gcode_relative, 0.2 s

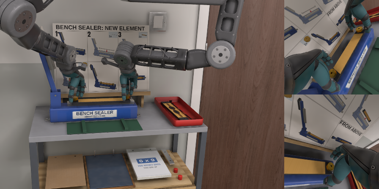R 263 75 99, -1 0 -100, 90 -44 -1, 70, tips 14 5 124, 24 90 125, 6 89 125, -10 40 65. L 266 288 97, 4 8 -100, -90 44 0, 71, tips 15 -3 124, 24 -89 125, 6 -89 125, -10 -40 64. Base. Camera -1015 331 504, 93 -23 -29, -23 -97 4

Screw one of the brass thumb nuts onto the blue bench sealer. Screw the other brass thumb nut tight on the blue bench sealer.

T1 G91 G1 X0.0 Y0.0 Z0.0 A0.0 B0.0 C0.0 S70.3
T2 G91 G1 X0.0 Y0.0 Z0.0 A0.0 B0.0 C0.0 S70.7
T2 M100 (thumb) -0.4 -1.1 0.0
T2 M100 (ring) 0.2 0.0 1.1
